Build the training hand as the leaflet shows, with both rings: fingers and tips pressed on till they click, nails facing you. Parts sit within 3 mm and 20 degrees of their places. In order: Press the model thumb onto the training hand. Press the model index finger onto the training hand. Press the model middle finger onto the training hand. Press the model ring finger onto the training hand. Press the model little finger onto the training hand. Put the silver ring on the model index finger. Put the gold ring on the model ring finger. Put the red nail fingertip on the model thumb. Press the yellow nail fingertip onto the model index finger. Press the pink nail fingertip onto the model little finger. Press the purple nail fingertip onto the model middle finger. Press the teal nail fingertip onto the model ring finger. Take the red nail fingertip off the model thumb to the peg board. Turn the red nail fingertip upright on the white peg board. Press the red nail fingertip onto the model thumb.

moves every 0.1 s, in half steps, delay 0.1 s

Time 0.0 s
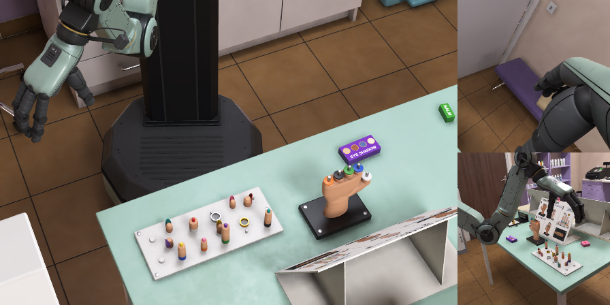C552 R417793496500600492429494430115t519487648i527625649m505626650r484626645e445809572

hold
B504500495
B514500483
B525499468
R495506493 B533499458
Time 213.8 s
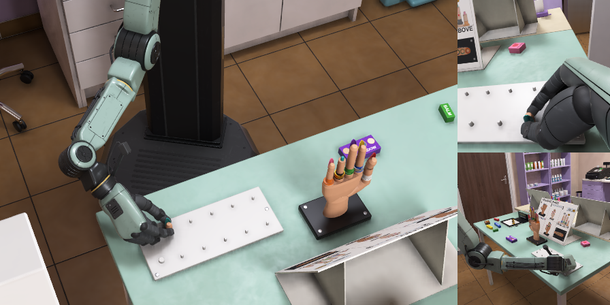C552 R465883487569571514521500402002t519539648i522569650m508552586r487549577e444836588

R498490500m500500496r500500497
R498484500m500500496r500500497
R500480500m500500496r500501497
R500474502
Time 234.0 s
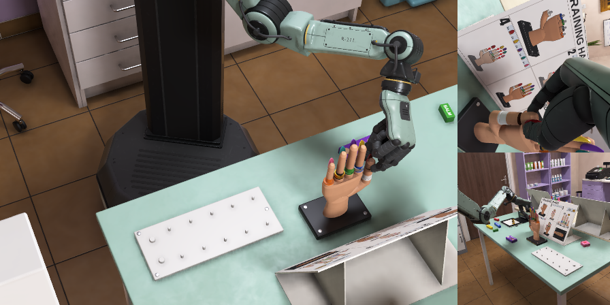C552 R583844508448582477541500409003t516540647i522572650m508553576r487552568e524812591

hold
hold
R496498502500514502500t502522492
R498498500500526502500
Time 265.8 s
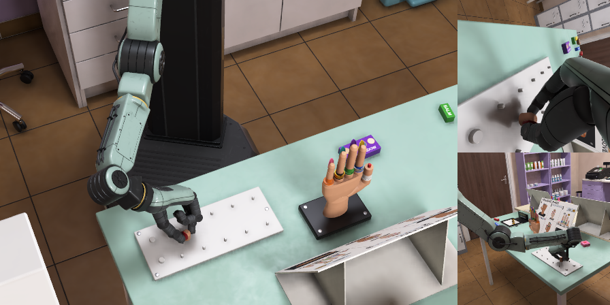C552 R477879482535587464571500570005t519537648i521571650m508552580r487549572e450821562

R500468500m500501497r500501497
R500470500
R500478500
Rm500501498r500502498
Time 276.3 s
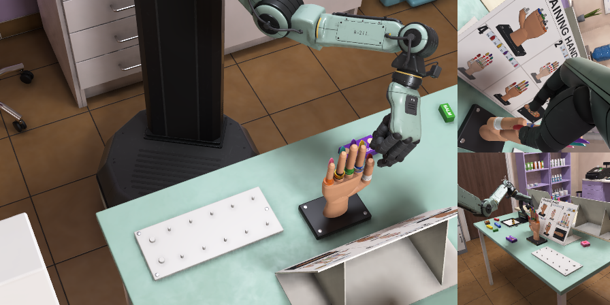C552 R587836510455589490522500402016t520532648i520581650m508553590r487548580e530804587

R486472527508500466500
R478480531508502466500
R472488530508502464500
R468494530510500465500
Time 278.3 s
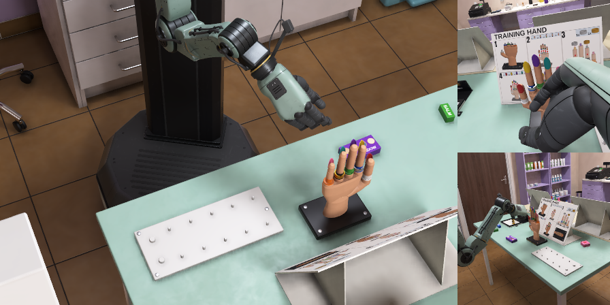C552 R554832533569571515521500402016t520532648i520581650m508553590r487548580e468844614

R480502493
R494500498
hold
hold
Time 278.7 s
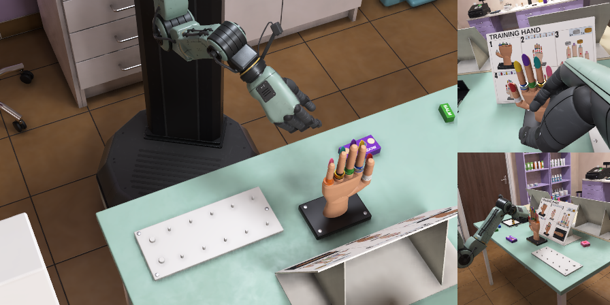C552 R549832532569571515521500402016t520532648i520581650m508553590r487548580e466845614

hold
hold
hold
hold
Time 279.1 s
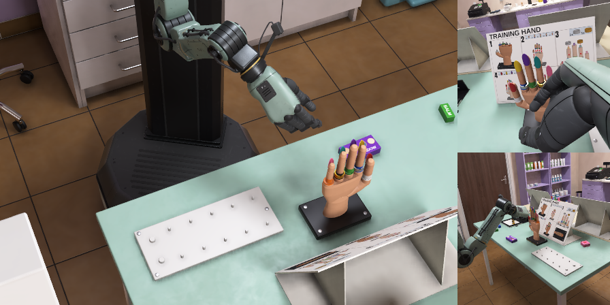C552 R549832532569571515521500402016t520532648i520581650m508553590r487548580e466844614

hold
hold
hold
hold
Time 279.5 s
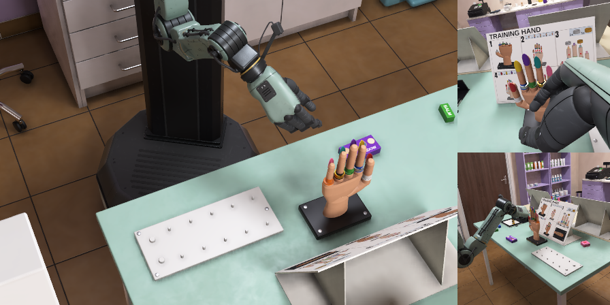C552 R549832532569571515521500402016t520532648i520581650m508553590r487548580e466844614

done
